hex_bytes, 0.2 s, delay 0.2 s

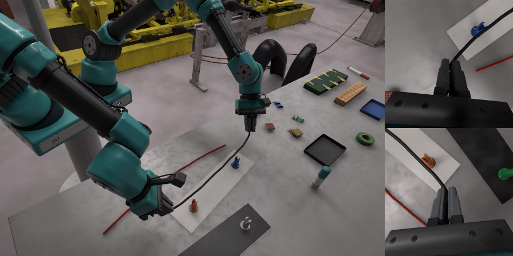R -26 560 297, 55 83 1, 13 -8 -99, 5. L 249 557 611, 10 82 -56, -99 8 -7, 5. Camera 647, 5 68 73, 100 -8 0

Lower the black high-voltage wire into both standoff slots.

7FF800826800800800FFF7EC7EF8207FD7FF7F6FF2
